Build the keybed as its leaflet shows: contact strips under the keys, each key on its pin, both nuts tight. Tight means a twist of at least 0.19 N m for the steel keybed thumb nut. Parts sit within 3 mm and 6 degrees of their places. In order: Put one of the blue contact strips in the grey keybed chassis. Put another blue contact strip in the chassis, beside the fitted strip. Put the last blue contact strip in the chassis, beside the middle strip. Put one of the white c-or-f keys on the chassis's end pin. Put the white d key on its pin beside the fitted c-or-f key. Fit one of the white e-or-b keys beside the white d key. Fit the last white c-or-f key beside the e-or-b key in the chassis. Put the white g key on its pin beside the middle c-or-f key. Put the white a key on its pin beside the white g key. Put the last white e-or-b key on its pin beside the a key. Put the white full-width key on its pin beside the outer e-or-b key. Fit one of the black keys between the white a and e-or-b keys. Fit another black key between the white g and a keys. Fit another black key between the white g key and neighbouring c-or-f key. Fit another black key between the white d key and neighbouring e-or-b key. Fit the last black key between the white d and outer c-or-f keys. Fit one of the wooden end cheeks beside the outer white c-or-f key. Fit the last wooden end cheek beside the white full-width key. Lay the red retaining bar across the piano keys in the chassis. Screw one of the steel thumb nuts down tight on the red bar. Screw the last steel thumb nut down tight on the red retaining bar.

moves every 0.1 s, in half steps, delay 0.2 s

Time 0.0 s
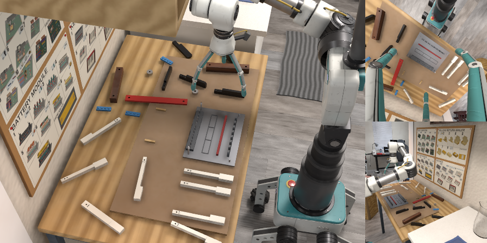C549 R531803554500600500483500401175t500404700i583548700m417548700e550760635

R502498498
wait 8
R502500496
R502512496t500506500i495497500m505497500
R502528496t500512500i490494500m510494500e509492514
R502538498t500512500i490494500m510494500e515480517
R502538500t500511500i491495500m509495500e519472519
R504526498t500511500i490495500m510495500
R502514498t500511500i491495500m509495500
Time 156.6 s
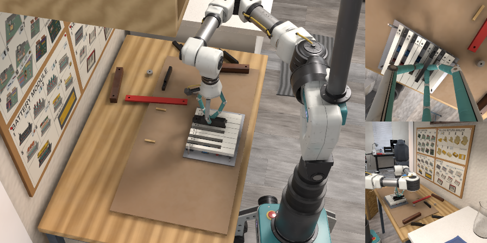C549 R524857557503600499522501597007t500487698i505506697m495506697e549785642

hold
R502500498
hold
hold
hold
R504502498500500504500
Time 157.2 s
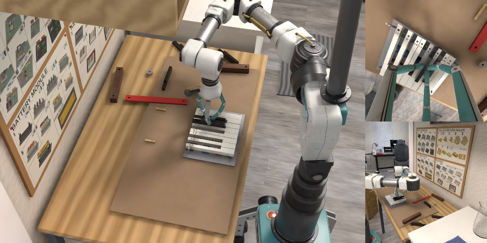C549 R524858557503600499522501597007t500487698i505506697m495506697e549786642

R506506496500500506500
R506508496502500506500
R504508498
R502508498
R502506498t500507498i495495498m505495498
R502504498t500502499i498498499m502498499
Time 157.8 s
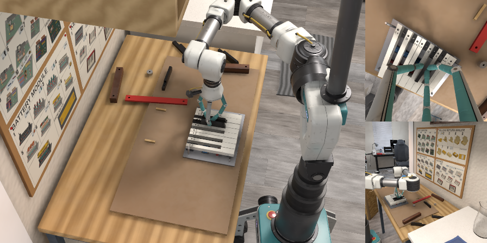C549 R524860557500600500522500597007t500487698i505506697m495506697e549786642

Rt500499500i501500500m499500500
Rt500499500i501501500m499501500
Rt500499500i502501500m498501500
Rt500499500
hold
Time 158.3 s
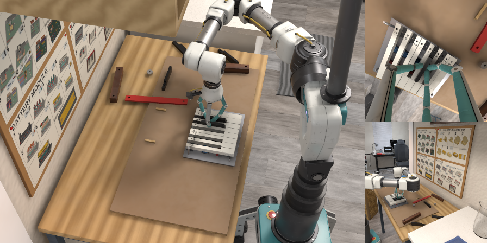C549 R524861557500600500522500597010t500484699i506507697m494507697e549786642

Ri503501501m497501501
Ri505501502m495501502
Rt500499501i506501502m494502502
Ri505501501m495501501
Ri503501501m497501501
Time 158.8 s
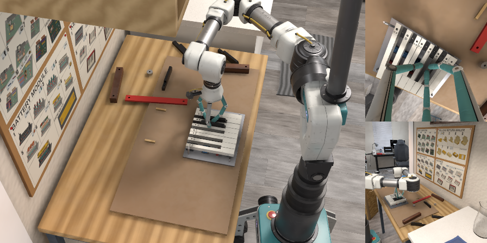C549 R524861557500600500522500597017t500484699i511508698m489508698e549786642

Rt500499500
R502488502
R504470508500502500500
R509456528500506500500t500499500i501500500m499500500
R519456559500512500500
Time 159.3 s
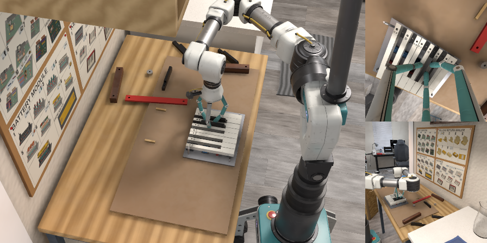C549 R524860557500600500522500597023t500482700i515509700m485509700e550786642

R526470591500518500500
R531484613500522500500
R534492623500524500500
R532496625500524500500
R534498625502524500500
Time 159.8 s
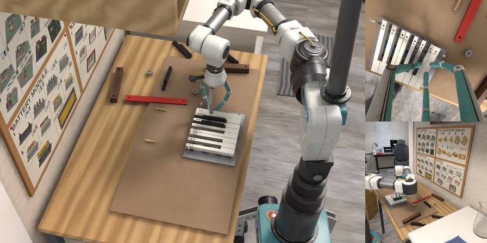C549 R528853574499600499533501594025t500481700i516509700m484509700e573786654

R534498623502524500500i501500500
R534498623502524498500
R532498623502524498500
R532498625502524500500e626514496
R532498625502524500500e618518490
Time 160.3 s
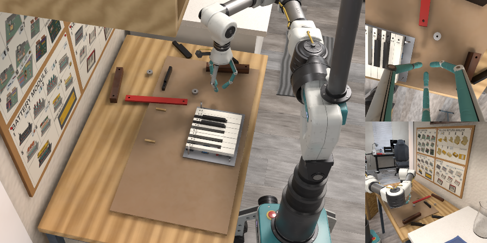C549 R535853601500600499549501587025t500481700i517509700m484509700e604788659

R534496625502524500500
R534496623502524500500
R534498623502526500500
R534498625502526500500e567510481
R534500625502524500500e557512483
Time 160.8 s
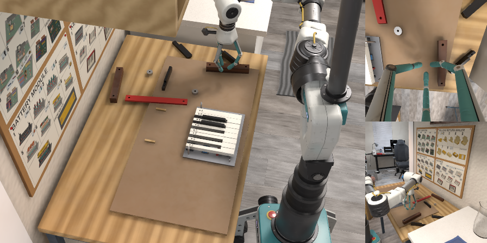C549 R542853631500600499566501575025t500481700i517509700m484509700e627791657

R532502621502524500500
R527512603502520500500
R522530573502514500500
R512536541502508500500
hold
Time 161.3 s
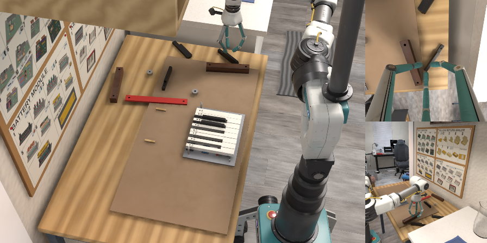C549 R548856655500600499577501564025t500481700i517509700m484509700e637792654

R504510502
hold
hold
hold
R500510496
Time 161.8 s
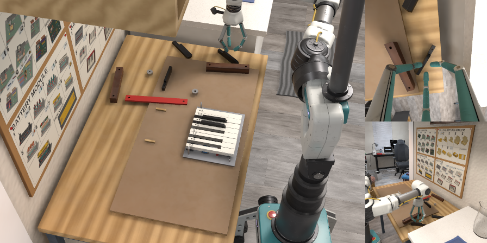C549 R548859658500600500578500562025t500481700i517509700m484509700e638792653

R500524496
R500538496
R500540496
R500536496
R502528498
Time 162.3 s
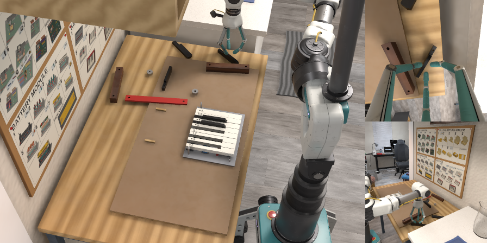C549 R548865657500600500578500563025t500481700i517509700m484509700e637791653

R502516498
hold
R502500498
Rt500503500i497499500m503499500
Rt500505500i495498500m504497500
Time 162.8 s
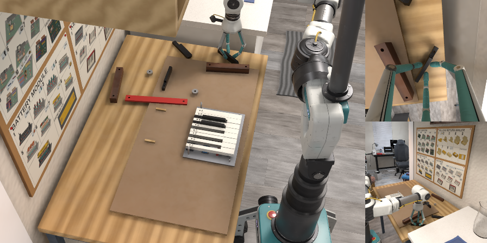C549 R548869657500600500578500563025t500481700i517509700m484509700e637791654

Rt500505500i495498500m504497500
Rt500505500i495497500m504497500
Rt500501500i495497500m505497500
Rt500504498i496497498m505497498
Rt500508497i491494496m509494496
Rt500513495i488492494m512492494
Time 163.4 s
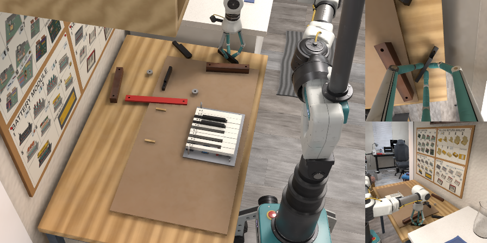C549 R548869657500600500578500562014t500485700i510507700m489507700e637791654

Rt500512496
Rt500512496m509493496
R502494498i492492496
R502476498
R502454496e498504500
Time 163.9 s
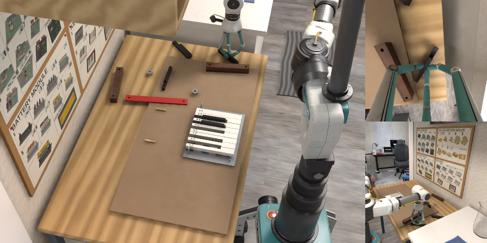C549 R548869657500600500578500562007t500487699i505506698m495506698e637791654

R502430494502498500500e498506500
R497416488
R494416466500494500500
R487426439500490500500
R480450409500484500500
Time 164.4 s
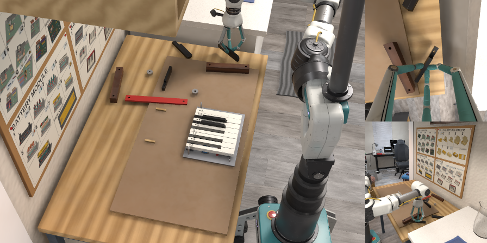C549 R547856656500600500577500563007t500487699i505506698m495506698e637791654

R475472389500480498500e459498516
R472488377500478498500e449500516
R472494373500478500500
R472498373500478500500
R470498371498478500500
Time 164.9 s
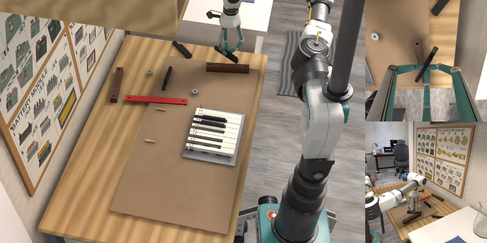C549 R542850633500600501568499574007t500487699i505506698m495506698e627790657

R472498371498476500500
R472498371498476500500
R472498373498478500500
R472498373498478500500
R472496373498478500500
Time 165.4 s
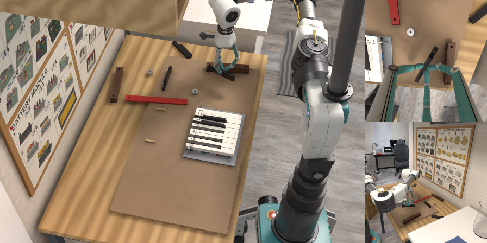C549 R536850609500600501555499583007t500487699i505506698m495506698e605787659

R472496371500478500500
R472498371500478500500e361486473
R472498371500478500500e360484463
R472498373498476500500e363480448
R472496373498476500500
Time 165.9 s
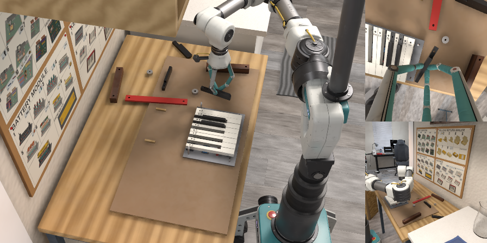C549 R530850582500600501541499591007t500487699i505506698m495506698e574783654

R472500375498478500500
R474506381498480500500
R482522409500484500500
R489534442
R497530474
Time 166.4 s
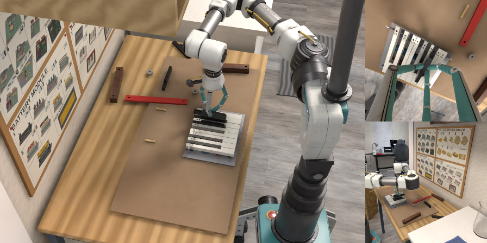C549 R523851554500600501524499597007t500487699i505506698m495506698e545781638

R502516490498498502500
hold
hold
hold
R498500500498500496500
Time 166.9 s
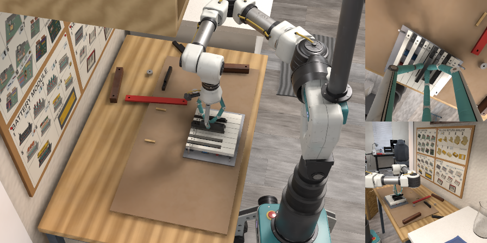C549 R523855551500600501522499597007t500487699i505506698m495506698e542783636

R496502500496502494500
R496504500496502494500
R500506498
R502506498
R502508498
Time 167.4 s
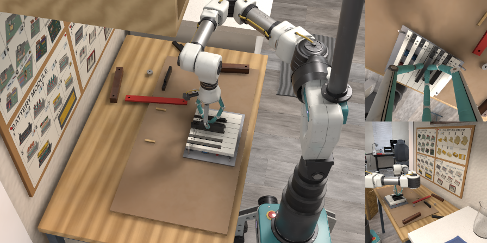C549 R522856551503600498523501597007t500487699i505506698m495506698e543784637

R502508498
R502508498
hold
hold
hold
